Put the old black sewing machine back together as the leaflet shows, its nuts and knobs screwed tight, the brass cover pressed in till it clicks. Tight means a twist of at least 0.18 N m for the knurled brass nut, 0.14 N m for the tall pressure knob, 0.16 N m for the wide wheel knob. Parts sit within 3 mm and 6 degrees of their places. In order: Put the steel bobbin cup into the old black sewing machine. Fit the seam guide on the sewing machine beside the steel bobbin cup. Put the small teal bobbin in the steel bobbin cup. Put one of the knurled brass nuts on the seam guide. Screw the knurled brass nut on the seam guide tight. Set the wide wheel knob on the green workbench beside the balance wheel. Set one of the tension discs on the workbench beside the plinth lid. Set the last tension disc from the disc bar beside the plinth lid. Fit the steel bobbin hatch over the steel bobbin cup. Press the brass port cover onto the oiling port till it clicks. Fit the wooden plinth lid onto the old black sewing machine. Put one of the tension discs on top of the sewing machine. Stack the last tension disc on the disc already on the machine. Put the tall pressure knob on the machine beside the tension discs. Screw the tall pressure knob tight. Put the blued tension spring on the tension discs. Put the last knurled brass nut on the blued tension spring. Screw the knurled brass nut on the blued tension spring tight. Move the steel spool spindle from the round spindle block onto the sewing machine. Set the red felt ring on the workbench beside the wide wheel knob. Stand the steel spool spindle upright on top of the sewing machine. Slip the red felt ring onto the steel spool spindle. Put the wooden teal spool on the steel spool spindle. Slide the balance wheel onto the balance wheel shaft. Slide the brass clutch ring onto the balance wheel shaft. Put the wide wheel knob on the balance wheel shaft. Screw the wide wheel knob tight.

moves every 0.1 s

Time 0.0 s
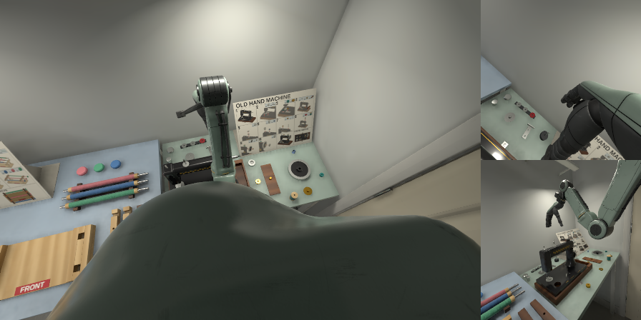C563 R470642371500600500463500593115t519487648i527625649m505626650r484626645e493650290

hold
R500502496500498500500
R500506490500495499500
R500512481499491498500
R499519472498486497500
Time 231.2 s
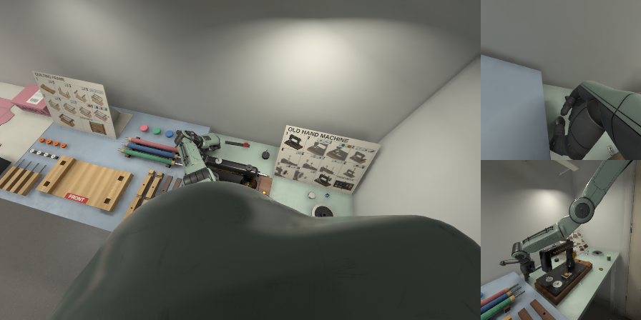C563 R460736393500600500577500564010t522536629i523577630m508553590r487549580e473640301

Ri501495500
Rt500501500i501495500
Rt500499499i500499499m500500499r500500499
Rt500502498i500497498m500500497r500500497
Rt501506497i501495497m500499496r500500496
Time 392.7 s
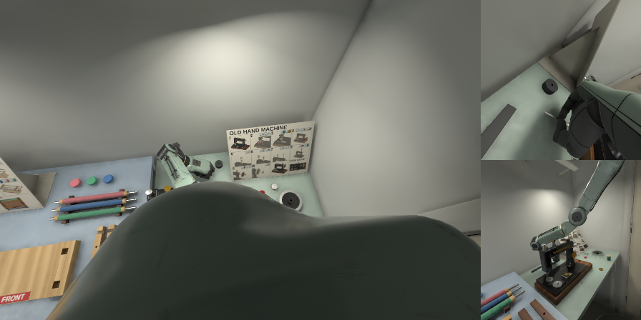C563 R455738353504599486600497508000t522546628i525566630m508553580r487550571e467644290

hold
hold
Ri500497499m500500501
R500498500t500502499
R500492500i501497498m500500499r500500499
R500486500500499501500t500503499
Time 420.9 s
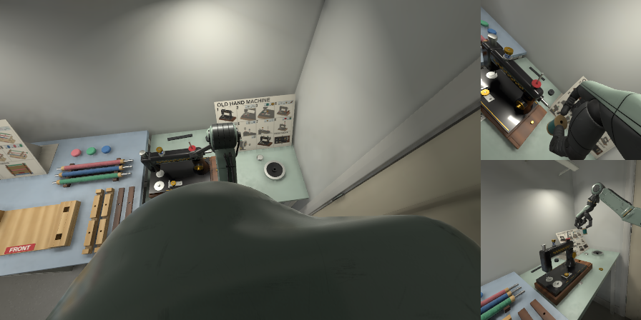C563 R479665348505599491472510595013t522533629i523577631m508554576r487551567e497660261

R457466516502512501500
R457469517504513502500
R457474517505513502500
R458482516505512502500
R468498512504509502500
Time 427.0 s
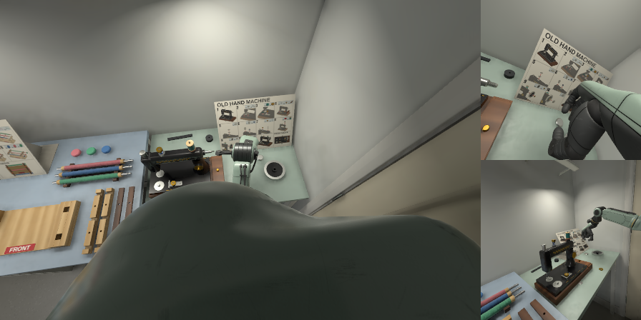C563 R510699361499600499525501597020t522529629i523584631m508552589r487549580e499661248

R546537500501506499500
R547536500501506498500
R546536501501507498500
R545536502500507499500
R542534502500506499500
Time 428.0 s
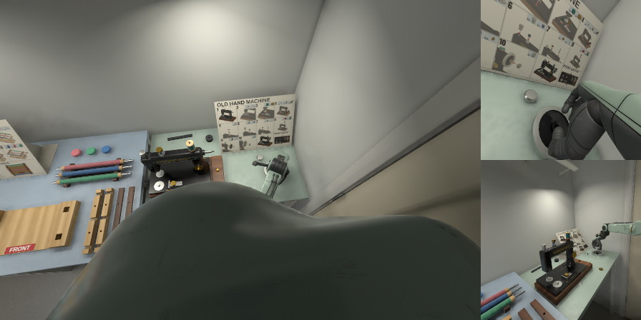C563 R548729362499600500542500591020t522529629i523584631m508552589r487549580e504660255

hold
hold
hold
Rt500494505i499509503m499502505r500500501
Rt500475515i499532506m498516527r499501515
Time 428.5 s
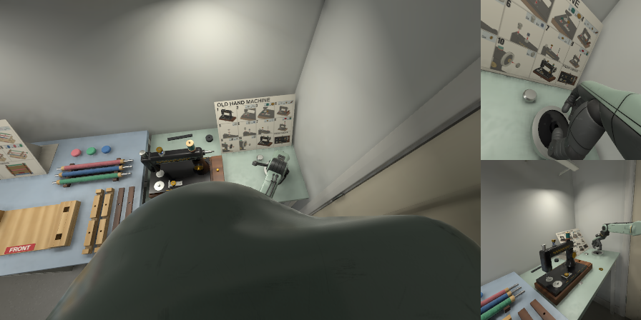C563 R548729362500600500542500591028t522525633i522591634m507554594r487548581e504660255

Rt499452512i502550502m497556545r497529547
Rt494440493i505554492m498585533r496582549
Rt495455484i506534490m499583506r498600522
Rt498478485i503519492r501571494
Rt502494493m500519492r502525491
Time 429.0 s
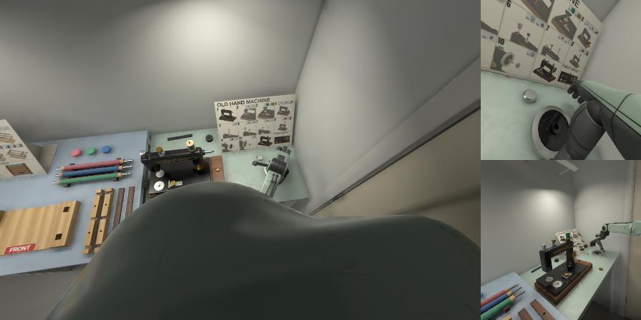C563 R548729362500600500542500591115t518458628i527654627m505653629r484649627e504660255

Rt502498496r500510494
hold
R500499500t500502500i500497502m500498502r500501501
R500493501t500506504i500493506m500494506r500494506
R500489501t500508508i500491508m500491508r500491509
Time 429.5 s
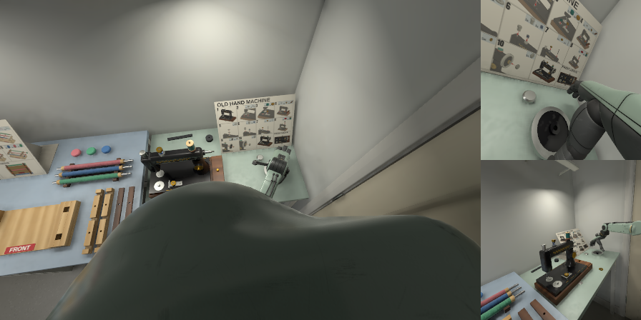C563 R548727362500600500542500591115t519461629i527651631m505652631r484651628e504660255

R500496501t500510509i500490509m500490509r500490509
R500505500500499500500t500511509i500489509m500489509r500489509
R500507500t500510506i500489508m500489508r500489508
R500506500t500507504i500489508m500489508r500494504
R500503500t500504502i501495503m500495503r500494504
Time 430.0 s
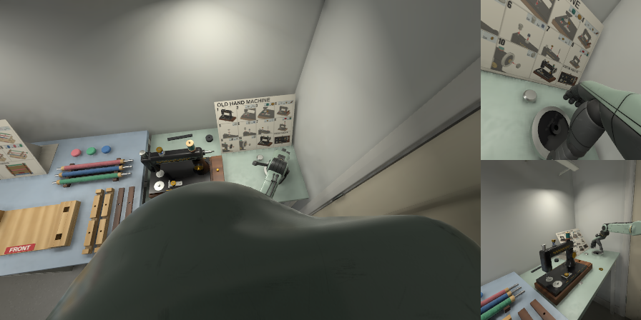C563 R548729362500600500541500591115t519476641i527634644m505635645r484636640e504660255

R500501500t500502502i501496503m500496503r500496503
Rt500503502i500498501m500498501
Rt500502502
Rt500500498i500496501m500498500r500499500
Rt500501500i500499500m500499500
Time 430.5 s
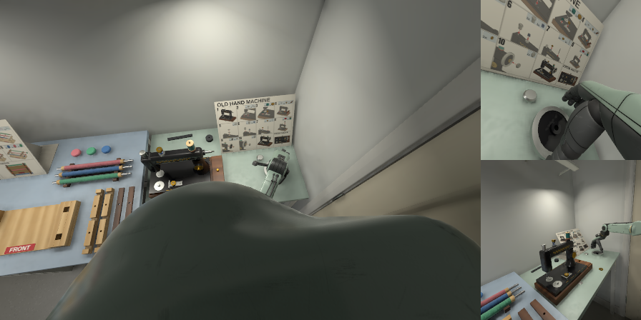C563 R548729362500600500542500591115t519479642i527630646m505631646r484632642e504660255

Rt500504501i500499500
Rt500508504i500498501m500498501
R500501500t500511504i500495502m500497501
R500506500t500510503i500495502m500497501
R500511500t500495499i500504499m500502500
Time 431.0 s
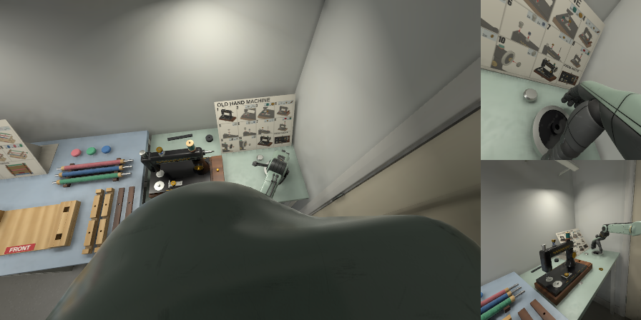C563 R548731362500600500542500591115t519491647i527625648m505628648r484632642e504660256

R500514500m500503499
R500514500
R500512499
R500509499
R500505500
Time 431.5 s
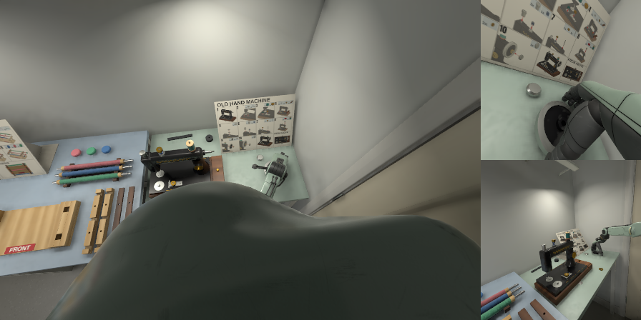C563 R549737362500600500542500591115t519482645i527631646m505631647r484632642e505660257

R500502500
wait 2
Rt500505502i500495502m500497502r500496502
Rt500506503i500494503m500495503r500495503
Rm500495503r500495503
Rt500504502i500496502m500495502r500495501
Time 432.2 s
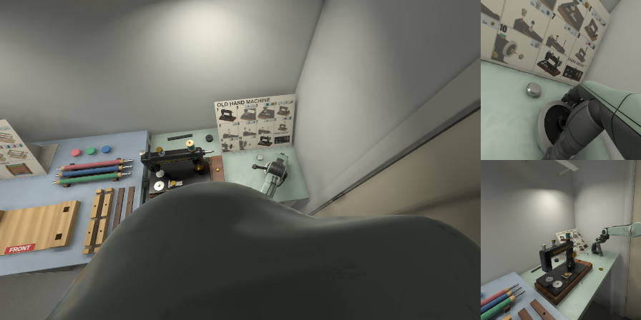C563 R549737362500600500542500591115t519486647i527626649m505627649r484627645e505660257

Rt500505501i500496501m500495500r500494500
Rt500504501i500496501m500495500
Rt500501500i500501500m500495500r500495500
R500501499500501500500m500495500r500495500
Rm501500500
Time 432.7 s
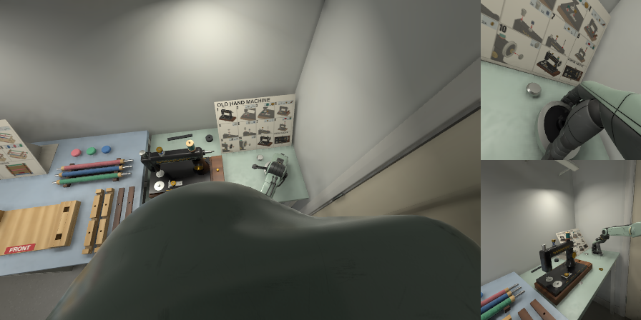C563 R549737362500600500542500591115t519487647i527622650m505621650r484618645e505660257

Rt500516504i500493502m500497500
Rt501531506i500484504m500492501
Rt501542505i499477504m500487501
R500497501m500486501
R500491501
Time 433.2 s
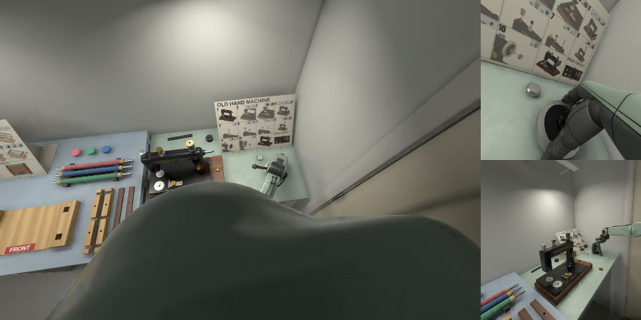C563 R549737362500600500542500591110t519492649i527621650m505622650r484617645e505660257

R495481501500501503500i500476504m500485500
R487472502499503510500t500537503
R479469502497506516500
R474472503496507520500
R471477503495507522500
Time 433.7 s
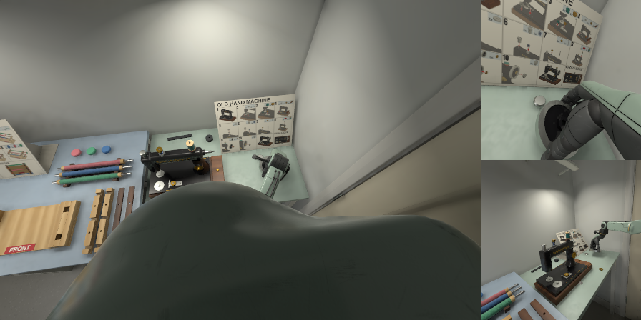C563 R539725362478598497548514587109t519493649i527621650m505621650r484617645e505660258

R471480503494508523500
R471480503493508523500
R471480503493507523500
R472480503492507523500
R472481503491506523500
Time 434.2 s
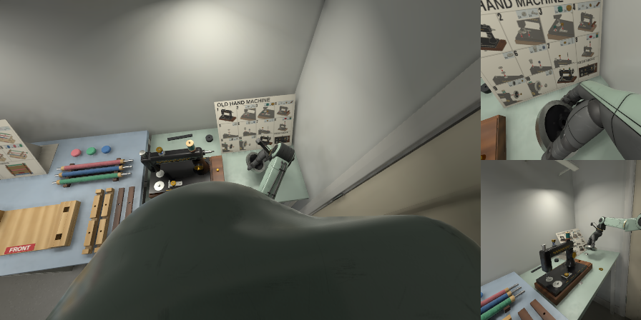C563 R521715363439579491547545576109t518493649i527621650m505622650r484617645e508659264

R472480504491506523500
R472480504491506523500
R472480504490505523500
R472479503489504523500
R473479503489504522500
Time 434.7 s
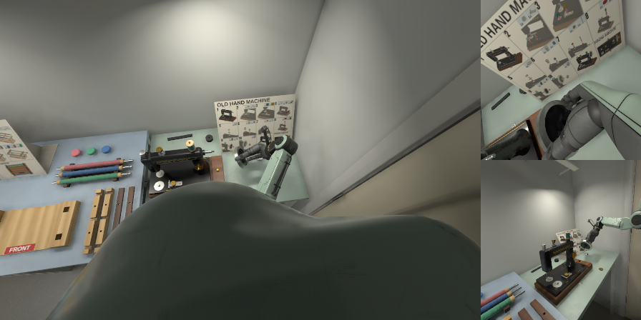C563 R504703364411544486528575560109t518493649i527622650m505622650r484617645e512656272

R472479503489503522500t503535503i499476504m500484501
R470480503489503522500
R467480503489502521500
R467484501491501517500
R471490499494501510500
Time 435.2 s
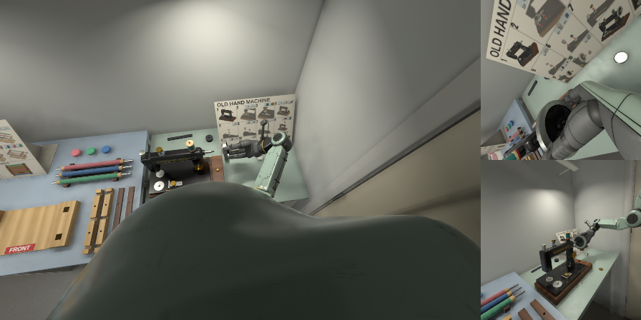C563 R486692366401505486498590543109t518494649i527622650m505622650r484617645e512655277

R478495498497501505500
R487497498
R493498499
hold
hold
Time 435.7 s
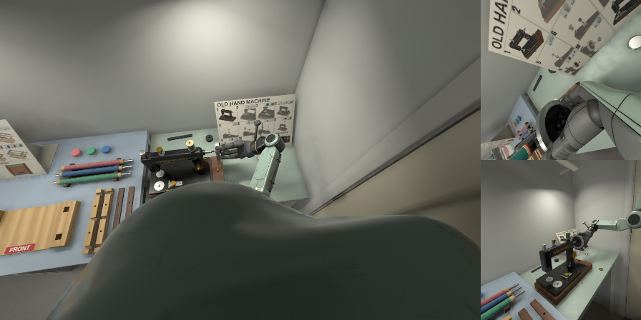C563 R479690365401500486495591541109t518494649i527622650m505622650r484617645e510656276

hold
hold
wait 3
R499498499
R497497498500499501500t503534503i500474504m500483501
R495497498
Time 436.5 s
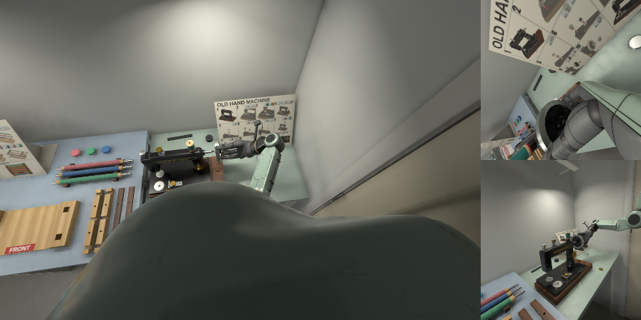C563 R478690365401500486494591541109t518494649i527622650m505622650r484617645e510656275

R494498498
R495499498
R495499499
R495499499
R494499499
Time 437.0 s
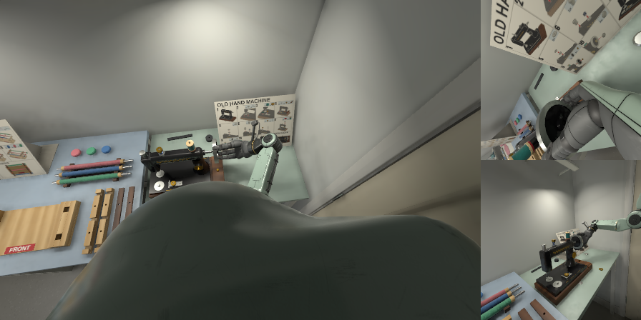C563 R476690364401500486494591541109t519493649i527621650m505622650r484617645e509656274

R494499499
R495498499
R495498499
R495499499
R495499499
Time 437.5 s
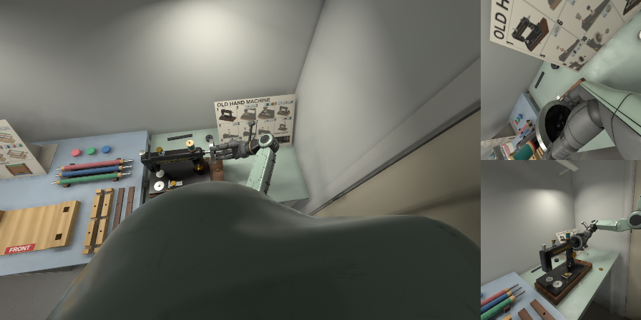C563 R473690364401500486494591541109t519493649i527621650m505622650r484617645e508656273

R495499499
R495498498
R495498498t503533503
R495499499
R494499499
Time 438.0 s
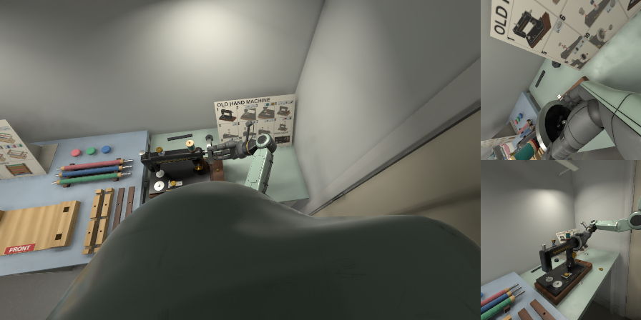C563 R470690363401500486494591541109t519493649i527621650m505622650r484617645e507657272

R494499498
R495499499
R495498499
R495498499
hold
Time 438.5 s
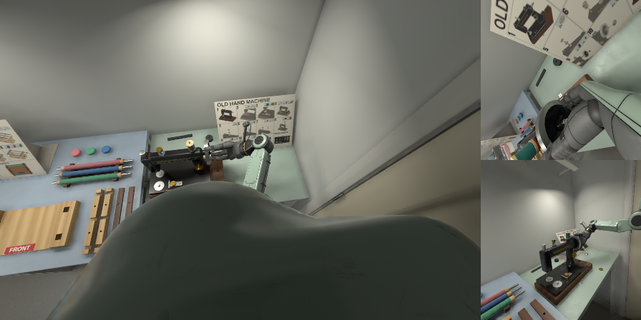C563 R467690363401500486494591541109t519493649i527621650m505622650r484617645e506657271

hold
R499500499499500500500t501525504i500481504m500488501
Rt500508502i500494502m500496501
R499499499498500500500t500501500i500499500m500501500
R499499499t501501500i500499500r500501500
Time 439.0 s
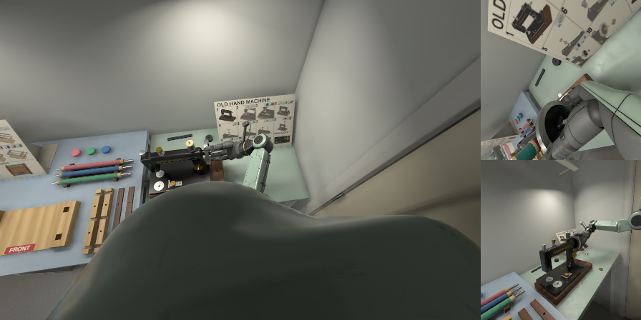C563 R467690363401500486494592539113t518491649i527623650m505623650r484617645e506657272

R500499499500500500500t501500500i500499500r500502500
R502499499502500500500i500499500m500501500r500502500
R509499500t501498500i500502499m500503500r500504500
R517499501t501493497i500507496m500507498r500508500
R527500501500500499500t501491496i500515492m500507497r500512497
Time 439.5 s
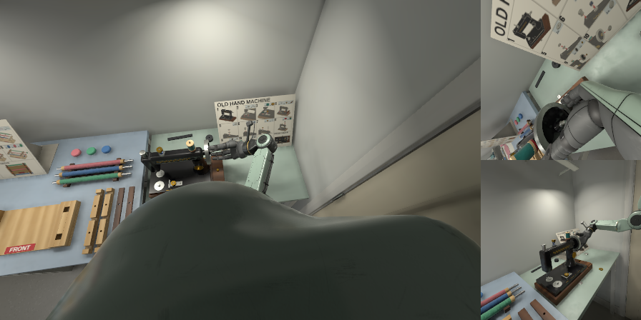C563 R472690364401500486494591541115t519485646i527624649m505629649r484625645e507657273

R532502499499500496500i500514493r500510497
R529504491497501487500i500503498
R522506481495502477500i500497501
R515508473494504472500
R511509470494505470500
